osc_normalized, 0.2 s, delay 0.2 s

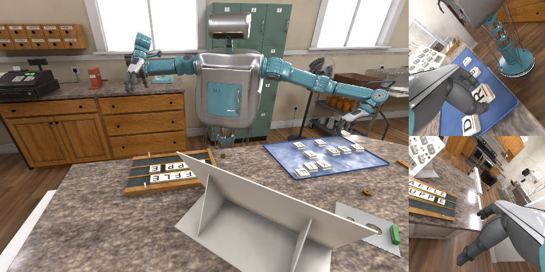R 421 -342 314, 0 0 -100, 100 0 0, 96, tips 15 -12 123, 21 106 124, 4 106 125. L 31 663 61, 0 0 -100, -49 87 0, 40, tips 15 -18 125, 21 -73 125, 4 -73 126. Base. Camera 1155 260 542, -82 -30 -48, -34 94 -1

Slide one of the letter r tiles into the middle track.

[0.000, 0.000, 0.000, 0.000, 0.000, 0.000, -1.00, 0.000, 0.000, 0.000, 0.000, 0.000, 0.000, 0.000, 0.000, 0.000, 0.000, 0.000, 0.000, 0.000, 0.000, 0.000, 0.48, 0.003, -0.035, -0.004, 0.001, 0.029, -0.002, 0.000, 0.013, -0.002, 0.080, -0.215, -0.033]
